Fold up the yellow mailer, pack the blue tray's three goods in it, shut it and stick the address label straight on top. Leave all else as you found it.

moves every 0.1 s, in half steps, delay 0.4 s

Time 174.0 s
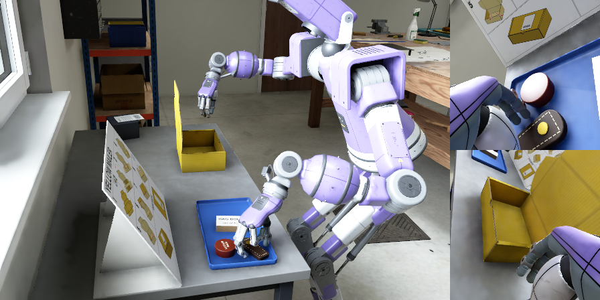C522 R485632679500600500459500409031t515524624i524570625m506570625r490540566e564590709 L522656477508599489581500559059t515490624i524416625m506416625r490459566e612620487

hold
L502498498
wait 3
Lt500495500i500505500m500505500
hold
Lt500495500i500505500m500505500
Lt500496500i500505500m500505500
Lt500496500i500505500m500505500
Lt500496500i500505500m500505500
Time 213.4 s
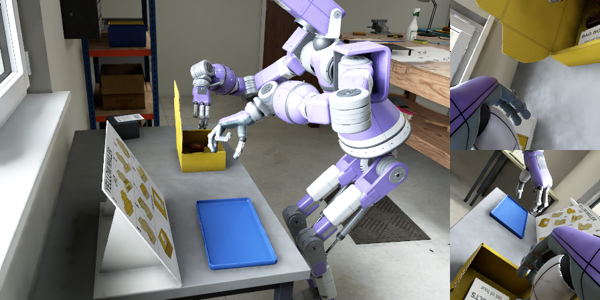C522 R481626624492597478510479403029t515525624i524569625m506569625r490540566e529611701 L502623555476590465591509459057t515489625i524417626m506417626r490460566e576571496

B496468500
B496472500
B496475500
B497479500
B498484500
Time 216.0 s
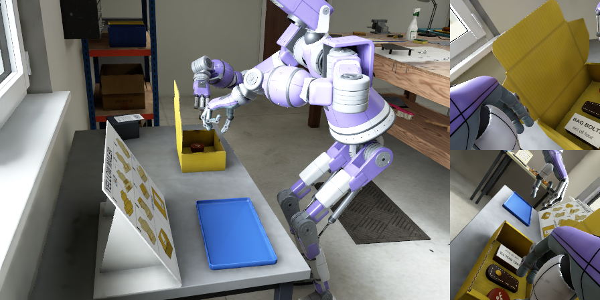C522 R480628654492597478510479403029t515525624i524569625m506569625r490540566e528612734 L494614585486598515596518477030t515477624i524431625m506431626r490460566e585568527

R500508500 L475474491556488493500
R500508500 L477476491556488493500e496510501
R500508500 L477476493557490491500
R500508500 L476476495555490490500
R500508500 L473478495555488490500
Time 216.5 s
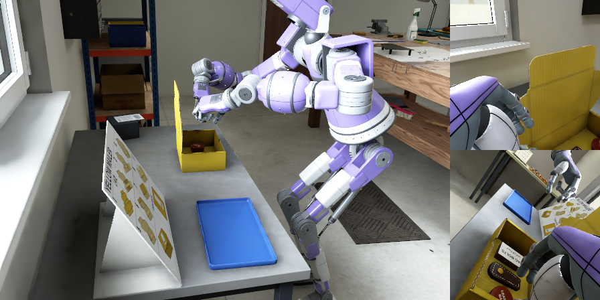C522 R480630654492597478510479403029t515525624i524569625m506569625r490540566e528613734 L489607584489583554598517494025t515473624i523433625m506433625r490460566e587569527

R500508500 L466478495554488492500
R500508500 L448480504550490494500e466554516
R500508500 L432484513542492494500e448562524
R498508500 L431492517525494495500e442550527
L442496515e448530524
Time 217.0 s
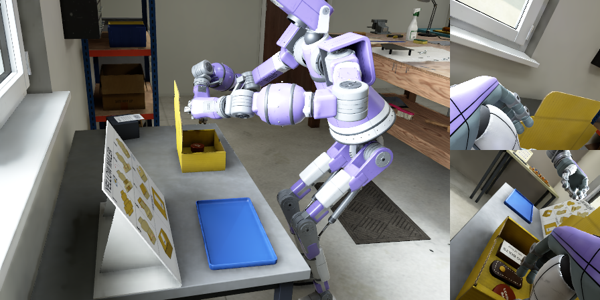C522 R480632654492597478510479403029t515525624i524569625m506569625r490540566e529614734 L481599583486544589599507512028t515475624i524431625m506432625r490460566e584574528

R500502500 L465498511
hold
hold
hold
R500514500 L499502514500500498500
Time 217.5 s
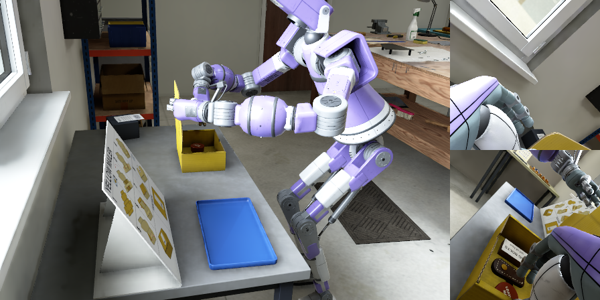C522 R479634654492597478510479403029t515525624i524569625m506569625r490540566e530615734 L467595585482517597598498519028t515475624i524431625m506432625r490460566e572586533

R502528498 L496502532e491508506
R502542498 L493500547
R500544500 L490500553
R500540500 L491498547
R500530500 L493498533
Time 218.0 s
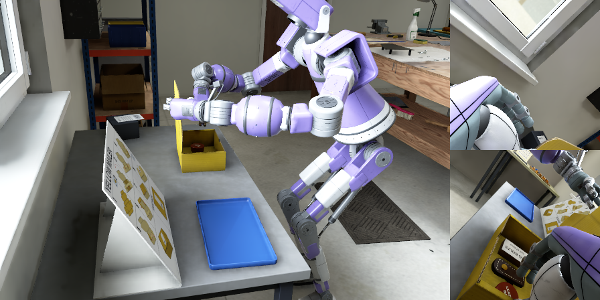C522 R479635654492597478510479403029t515525624i524569625m506569625r490540566e530615734 L465595587482517597598497519028t515475624i524431625m506432625r490460566e571586534

L497498518
R502504500
hold
hold
Rt500504500i500498500m500498500 Lt500497500i500502500m500503500
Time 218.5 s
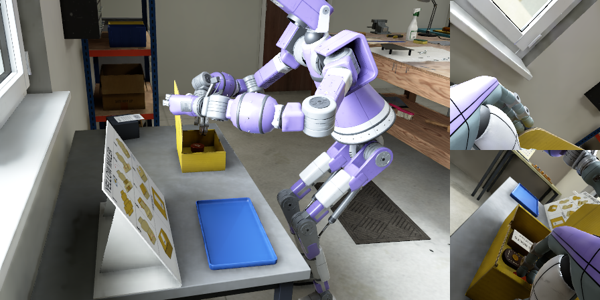C522 R480645654492597478510479403029t515525624i524569625m506569625r490540566e533618733 L462595599482517597598497519028t515475624i524431625m506432625r490460566e567587536

Rt500506500i500496500m500495500 Lt500495500i500504500m500505500
Lt500495500i500504500m500505500
Rt500505500i500496500m500495500 Lt500495500i500504500m500505500
Rt500504500i500496500m500495500 Lt500496500i500504500m500505500
Rt500504500i500496500m500495500 Lt500496500i500504500m500505500
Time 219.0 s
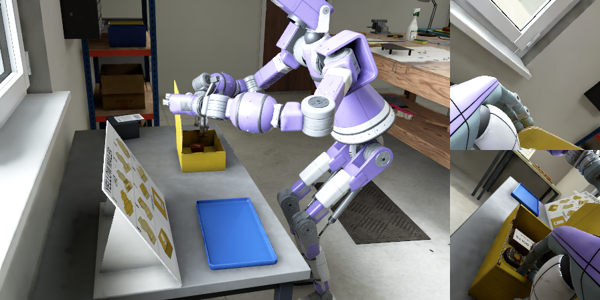C522 R480645654492597478510479403026t515527625i524568625m506568625r490540566e533618734 L462594599482517597598497519026t515474624i524432625m506433625r490460566e566587536

Rt500504500i500496500m500495500 Lt500496500i500505500m500505500
Rt500505500i500496500m500495500 Lt500496500i500505500m500505500
Rt499500500i500496500m500495500 Lt500495500i500505500m500506500
Ri500495500m500500499 Lt500495500i500505500m500506500
Rt500499499i500495500m500501499 Lt500495500i500505500
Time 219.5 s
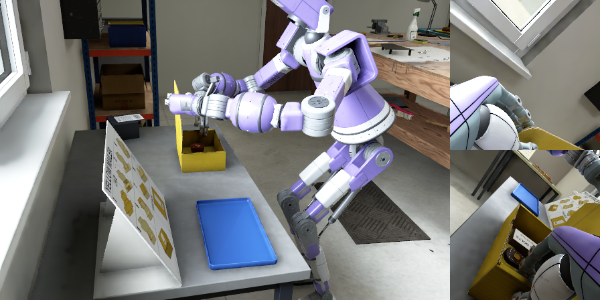C522 R480645654492597478510479403013t515533625i524562625m506561625r490540566e533618734 L462594599482517597598497519013t515467624i524438625m506440626r490460566e566587536

Ri500495500 Lt499500500i500505500m500501499
Rt501507498i499498499m500497499 Lt500494498i499502499m499504498r500500499
Rt501516495i498494497m500492497r500500498 Lt501484494i498505497m499509495r500500497
Rt502525491i497490495m499489495r500500497 Lt503475489i498508495m499513493
Rt503526490i498488495m499488495 Lt503474489i498510496m499513493r500500497
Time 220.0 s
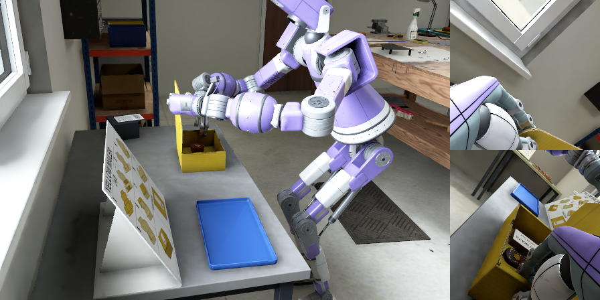C522 R480645654492597478510479403009t515533625i524556626m506559625r490540566e533618734 L462594599482517597598497519001t515462625i524446626m507447626r490460566e566587536

Ri498488495r500500497 Li498510496r500500497
Rt503524490m499488494r500500497 L500500500m497513493
Lm497514493r500500497
Rr500500497 Lr500499497
hold
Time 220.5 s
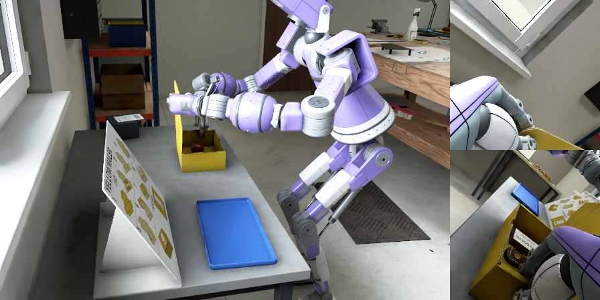C522 R480646654492597478510479403005t515537624i523555625m506557625r490540564e533618734 L462595599482518597598497519000t516460624i523447624m508448625r490460563e566587536

Rr500501497 Lr500499497
R498502498 L502500500498500510500
R498504498 L506500501496500522500
Rr500501498 L509500504495502538500i498509496m496514492r500499499
R500504500 L511502504493502547500
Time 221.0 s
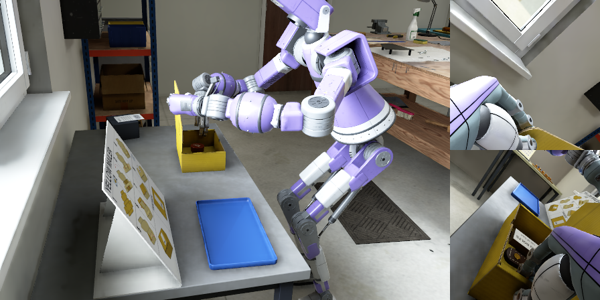C522 R480645654492597478510479403004t515537624i524555625m506557625r490540559e533618734 L462595599482518597598497519000t516460624i523448625m509448626r490459559e566587536

L514504503490500553500
Rr500502499 L516506503489500555500i498511495m498512493r500499499
L515508505491500555500
L517510505492500553500t500476489i497513495m500509495
L517512505490500553500i496515494m503506497e497578579
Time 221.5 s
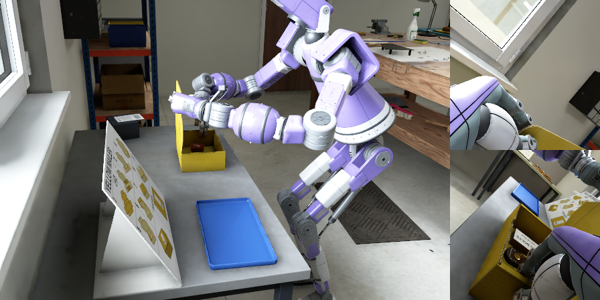C522 R480646654492597478510479403004t515537624i524555625m506557625r490542556e533618733 L464594600478517596596521518000t517460624i523446625m507449625r490458556e569598540

L517514505489500555500e490568582
L515518505487502555500t496478489i497517492
L515522505485504554500
L513526505484504552500t493480490i497520491
L511528504482504551500
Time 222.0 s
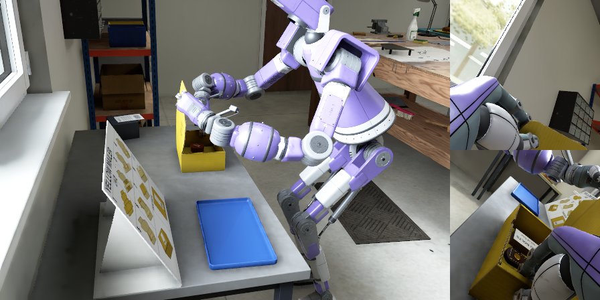C522 R480646654491597478510479403004t515537624i524555625m506557625r490544555e533618733 L468596600470513595575564515000t520459624i523443626m506452624r490457555e571620555

L507532504480504551500t490483492i496521492m499505497
L506536503480502551500t496481491i496519493m499508495
L504540503480502551500m499510494
L502538502478502551500i496517494m498513492
L497540504478502549500t494482491i497515495m497513493
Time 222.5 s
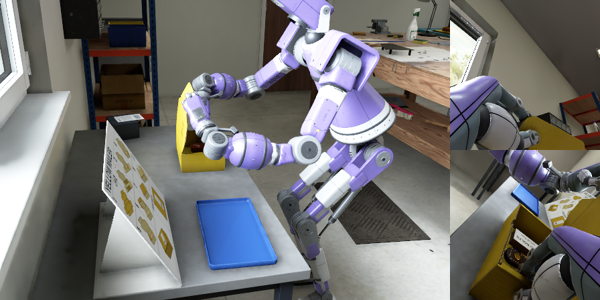C522 R480646654491597478510479403004t514537624i524555625m506557625r490544555e533618733 L473598601466509594532595503000t523455622i525439627m506452624r490457555e566627569

L493544503478500549500
L491540502480500539500i497512496m497516491
L491530502484502528500t497480490m500518490
L496520501489502512500t498479490i498510496m500517491
L498514502493502503500
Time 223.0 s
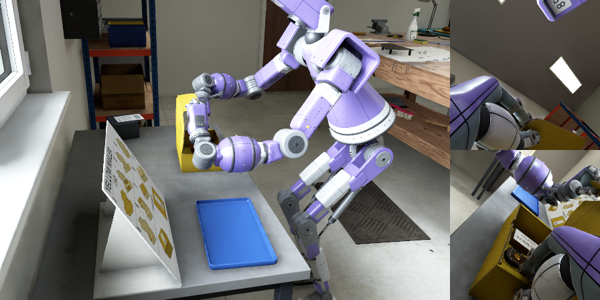C522 R480646654491597478510479403004t514537624i524555625m506557625r490544555e533618733 L474606601462507592487598487000t523456623i524443626m506447626r490457555e555623574

hold
Li498508497
Rt503518493i498492497m500490495 L497508504497502493500t499483493i499506498m500513494
Rt501506498i499497499m500497498 L499504504501502484500t500494498i500502499m500505498e514508493
Rt500499500i500501500m500501500 L502498502505502473500t500501500i500499500m500499500
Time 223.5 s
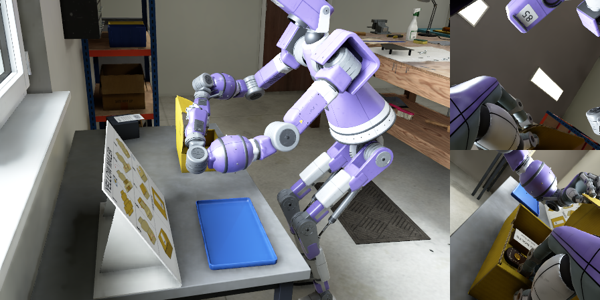C522 R480646654491597478510479403004t514537624i524555625m506557625r490544555e533618733 L473609601460506591468592479000t521457623i524444626m505445626r490457555e548617574

Rt500499500i500501500m499501500 L501490504510502457500t500501500i500499500
R500500500t500499500i500502500m500502500 L501482504517504446500t499502500i500499500m500499500
R500482500t500498500i500502500m500502500 L501478504520502441500t500502500i500498500m500499500
R498456502500502498500t500495500i500507500m500506500r500499502 L500476502520500441500t499506500i500495499m500495499r500501502
R493430507497510493500t501489500i500512500m500510500r500498505 L496476497520500441500t497512501i500488500m500489499r500501505e551520477
R489418514494520487500t501491500r500497506 L496476489520500441500t496514501i500487499m500487499r500501505
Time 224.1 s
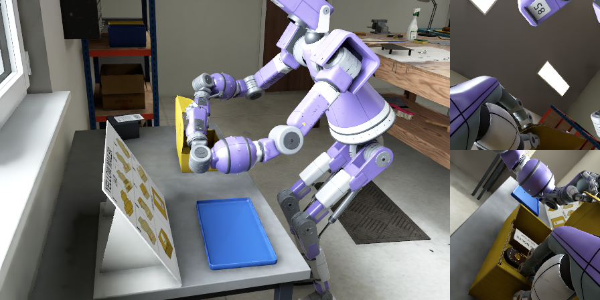C522 R480646654492597478510479403008t514535624i523556625m506558625r490544555e533618733 L473608601461509592483597484001t521459624i524442626m506442626r490457555e552621573

R485432524492532478500r500498507 L502480458520498441500t496511500i499490499m500492499r500501505
R480454529491540474500r500499505 L508486426519496445500t497506500i499498500m501498500r500501505
R477470532488544469500r500500504 L506494416511490443500i500502500r500501505e550484443
R477478532488544469500r500500502 L500502429503488444500
R479482533489544471500 L494508446495486444500i500502500m500501500r500501502
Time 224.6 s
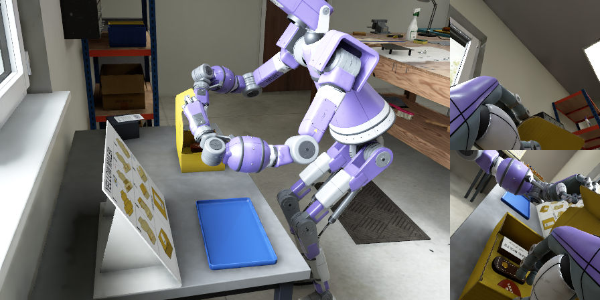C522 R479633655495597477502477403027t515525624i523567625m506568625r490541560e530615735 L473603600467511594534594500023t518470624i524431626m506432625r490458560e565627569

R477482532489544471500 L491512453489486443500
R479482533490544469500 L490514459487486442500
R479482533490544469500 L487514461486486444500
R479482533489544471500 L487514463485486444500
R479484533489544471500 L487516463485486444500
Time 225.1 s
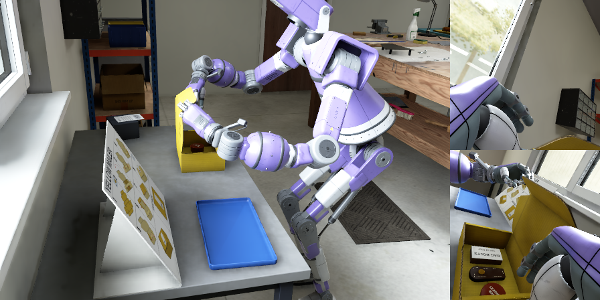C522 R474625663509594467460473412031t515524624i523569625m506570625r490540566e533613740 L473602583467522592575565511031t515476624i524430625m507430625r490459566e577621553

R477482532487544471500 L487526465486484444500
R476484530488544469500 L485540471488486447500
R473488525485542471500 L490548490492490466500e478474496
R464490519481542472500 L493548505495496485500
R449500502474538475500 L498534510
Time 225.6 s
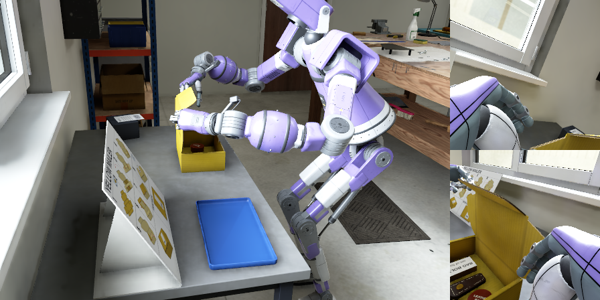C522 R469620671517587453424481438031t515524624i523569625m506570625r490540566e536611745 L471607573474548584596524516030t515476624i524430625m506430625r490460566e580599536

R434508485467534479500
R435514477470524488500
R449514478477514493500
R472508486486508497500
R491502494
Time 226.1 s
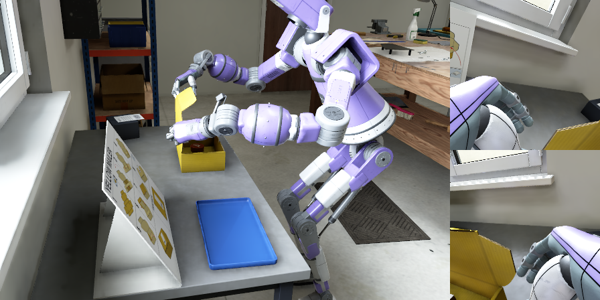C522 R460616675517573433404497472031t515524624i523569625m506570625r490540566e537612745 L469618570482559579598500522030t515476624i524430625m506430625r490460566e576594535

hold
hold
R507500477 L497500524
R513500456500500502500 L495500548500500502500
R515500446 L493500556
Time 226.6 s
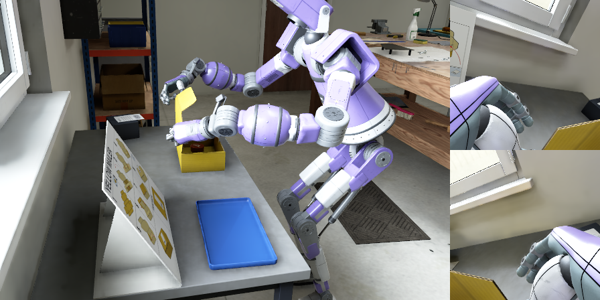C522 R449618670513559420401500485031t515524624i523570625m506570625r490540566e534616738 L469618570482559579598500522030t515476624i524430625m506430625r490460566e576594535

R511500455 L493500547
R505500473 L494500529
R502500488
hold
hold
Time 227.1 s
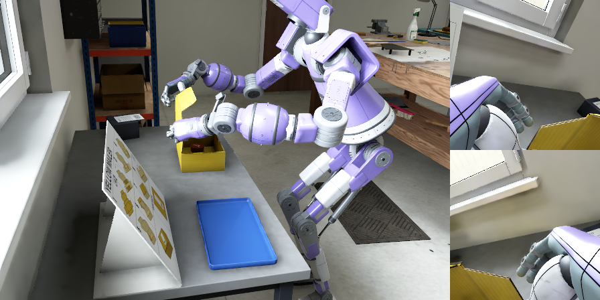C522 R451618663512559420401499485031t515524624i523570625m506570625r490540566e534617735 L468618577482559579598501522030t515476624i524430625m506430625r490460566e575594535

Rt500502500i500498500m500498500 Lt500497500i500503500m500503500
Rt500505500i500495500m500496500 Lt500495500i500505500m500505500
Li500505500m500505500
Rt500504500i500495500m500496500 Lt500495500i500505500m500505500
Rt500504500i500495500m500496500 Lt500496500i500505500m500505500
Ri500495500m500496500 Lt499496500i500505500m500505500
